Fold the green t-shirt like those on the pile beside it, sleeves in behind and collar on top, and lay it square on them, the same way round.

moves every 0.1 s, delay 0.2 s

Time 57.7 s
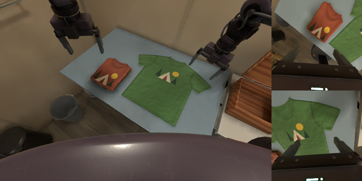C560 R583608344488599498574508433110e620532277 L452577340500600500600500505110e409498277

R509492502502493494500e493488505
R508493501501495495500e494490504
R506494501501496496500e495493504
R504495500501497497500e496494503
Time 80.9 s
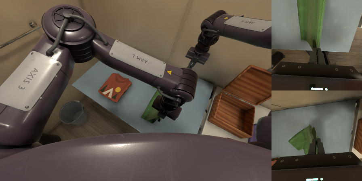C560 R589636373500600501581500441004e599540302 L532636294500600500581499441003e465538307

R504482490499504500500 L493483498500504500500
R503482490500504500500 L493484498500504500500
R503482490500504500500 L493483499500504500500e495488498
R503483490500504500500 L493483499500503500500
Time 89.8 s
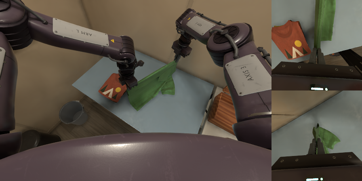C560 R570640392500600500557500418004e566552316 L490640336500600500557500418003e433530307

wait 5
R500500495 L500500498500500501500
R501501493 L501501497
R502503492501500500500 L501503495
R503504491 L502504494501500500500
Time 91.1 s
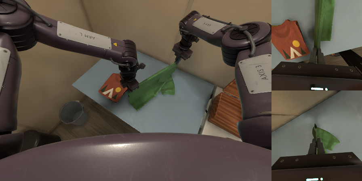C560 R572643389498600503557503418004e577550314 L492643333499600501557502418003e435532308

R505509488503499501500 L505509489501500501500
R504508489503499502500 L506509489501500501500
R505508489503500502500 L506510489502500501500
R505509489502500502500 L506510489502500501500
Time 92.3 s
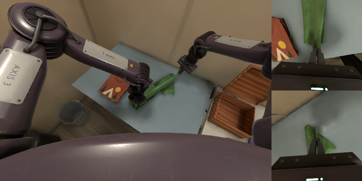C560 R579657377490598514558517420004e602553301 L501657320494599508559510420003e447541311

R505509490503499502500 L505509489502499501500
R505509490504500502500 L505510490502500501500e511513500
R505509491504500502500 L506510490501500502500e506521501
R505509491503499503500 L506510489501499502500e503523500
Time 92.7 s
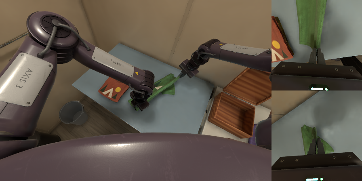C560 R582661373487597519558523422004e607555297 L504661316492599511559513420003e452545311

R505509491503499503500 L505510489502499501500e506522499
R505509490503500502500 L505509489503500501500e506517499
R505508490503500502500 L506508490e507518498
R505509489503500502500 L506509489502500501500e508520497
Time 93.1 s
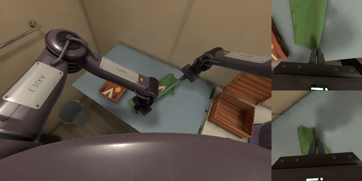C560 R584666370483596523558529424004e611557292 L507666312490599513560517421003e454555311

R505509490503500502500 L506510489502500502500e512518496
R505509490503499502500 L506510489502500502500e514512496
R505508490503499502500 L506509489502499501500
R505508490503500502500 L506508489502499501500
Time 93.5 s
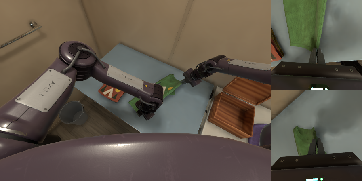C560 R587670366480594527557534425004e615559288 L510671307487598516559520422003e459562309

R506508490503500502500 L505509489502500502500
R505508491503500502500 L505509490502500501500e511514494
R504507491502500502500 L505508491502500501500e508516494
R503505492502499501500 L504506492e506513495
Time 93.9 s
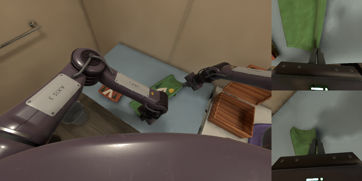C560 R590675362477592531556538427004e617561284 L512675303485597518559523423003e464566307

R503505493502499501500 L503505493501500501500e507510495
R503504495502500501500 L503504493501499501500
R502502496 L502503495
R501501496 L501502497501500500500
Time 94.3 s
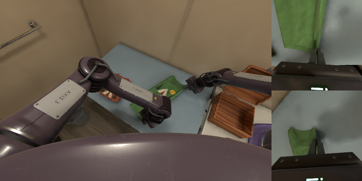C560 R591678359475591533556541428004e619562281 L515678300484597520560525424003e467571305

L499500498
R499499499
L499499499
hold
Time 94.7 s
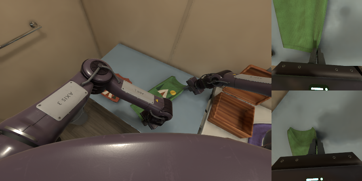C560 R592678359475591533556541428004e619562281 L515678300484597520560526424003e467572305

hold
hold
hold
L499499500
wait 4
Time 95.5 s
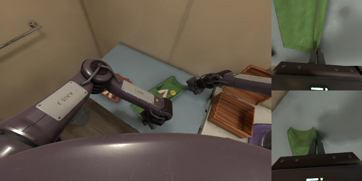C560 R592678359475591533556541428004e619562281 L515678300484597520560526424003e467572305

R498498500 L498498500
R497496502 L497497502
R496493504499500500500 L496495504499500499500
R495492505498500499500 L495493505
R494491506498501498500 L493491507499501499500
R493488508498501498500 L492489508498501499500
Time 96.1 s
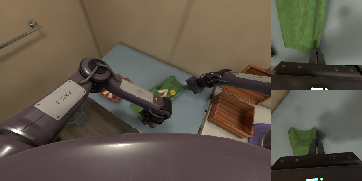C560 R591677360475591532556541428004e618561283 L514677302485597519560525424003e464570306

R493486509497500498500 L492488509498500499500
R492486510497500497500 L491487510498500498500
R492486510497501497500 L491487511498501498500
R492486510497501498500 L491487511498501499500
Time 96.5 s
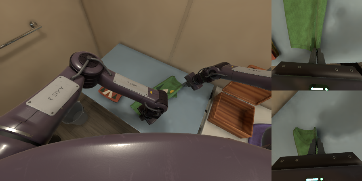C560 R588672364478593528557536426004e616559286 L511672306487598517560522423003e458566309

R493486509497501498500 L491486511498501499500
R493486509496501497500 L491486510498501498500
R492485509496500497500 L491487510
R492485509497500498500 L491487510498500498500
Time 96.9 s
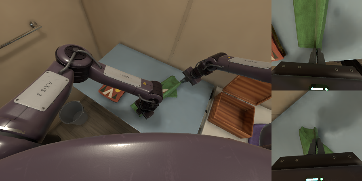C560 R585666369482595524557530424004e612557291 L507666311489598514559518421003e450561311

R493485509497501498500 L491486510e487488502
R492485508497501497500 L491486510498501499500e487486502
R493485508497501497500 L491486510498501499500
R493485508496501497500 L492485510498501498500
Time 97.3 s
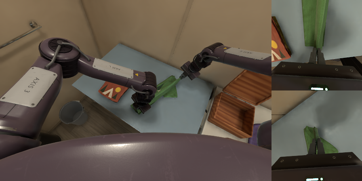C560 R582660373485597519557524422004e607555296 L504660316492599511559514420003e444556311

R493484509496501497500 L492485510498501498500
R492486507497500497500 L491486510498501499500
R493486507497500497500e480494516 L491486509498501499500
R494485507497501497500e478493515 L491485510498500499500
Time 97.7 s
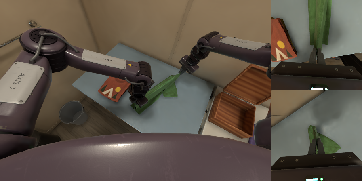C560 R579653378490599513557517420004e601552302 L501653321494600508558510419003e438551311

R493485508497501498500 L491486510498500498500
R493486507496501498500 L491487510498501498500
R493486507497501497500 L491487510498501499500
R492485508498501497500 L491486511498501499500e494487498
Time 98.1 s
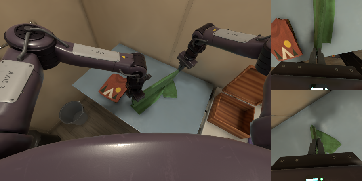C560 R577649382493599509557511419004e593550307 L497649326497600505558506419003e433549311

R493485507497501498500 L491486510e497484498
R494486507497501498500 L492486510499501499500e496487498
R494486507498501498500 L492487510499501499500e495491498
R494488505498501498500 L492489509498501499500e494493498
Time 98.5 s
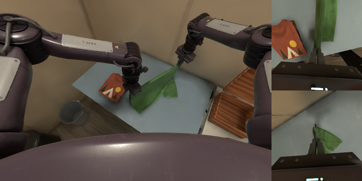C560 R574642386497600504556505417004e583548312 L494642331498600503557503418003e430542309

R494489504498500499500 L493490507
R495492502498500499500 L494492505
R497494500 L496494503
R498495498 L497495502499501499500
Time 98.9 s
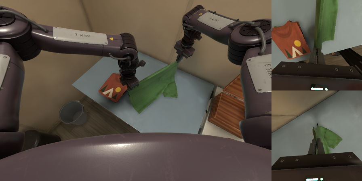C560 R572637389498600501556502417004e573549315 L491638335499600500556501417003e428539308

R499497497
L499499499500500500500
hold
hold
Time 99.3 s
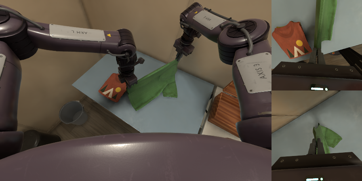C560 R571636390499600500556501417004e571549315 L490636336500600500555500417003e427538308

hold
R499499495
R499499493
hold
R500499494
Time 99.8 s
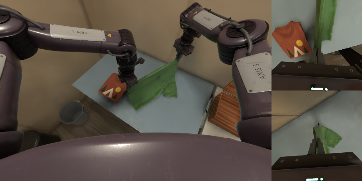C560 R571636390499600500556501417004e572549315 L490636336500600500555500417003e428538308

R499499495
hold
hold
hold
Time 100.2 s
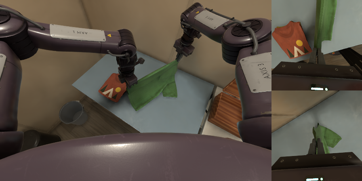C560 R571636389499600500556501417004e573549315 L490636336500600500555500417003e427539308

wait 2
R500499495 L500499497
R500499494 L501499496
R501498493500500499500 L502499494
R502499492 L502500493
R503499491 L503500492
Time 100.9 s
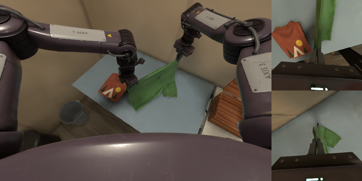C560 R572636389499600501556501417004e575548314 L491636335500600500555500417003e428539308

R503500490 L504500491500499500500
R504501490499500500500 L505500489
R504501489 L506501488
R505502488500499499500 L506501489
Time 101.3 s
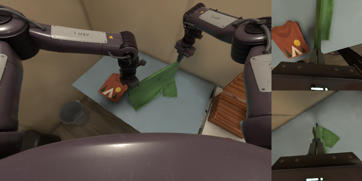C560 R573636386500600500556500417004e580547313 L493636332500600500556500417003e428539309

R506502488 L507502488500499500500
R505503488501500501500 L507504488501499500500
R505505488502500502500 L506506489
R506508488503500502500 L505508489501500500500
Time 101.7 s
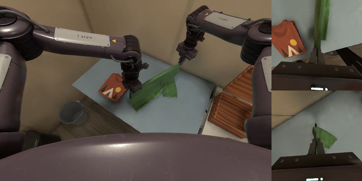C560 R576638382500600500557500418004e587546310 L496638327500600500557501418003e431541309

R505509489503500502500 L505510489
R505510489502500501500 L505511490501500501500
R505510490502500501500 L505511491
R505510490503500502500 L505511491501500500500
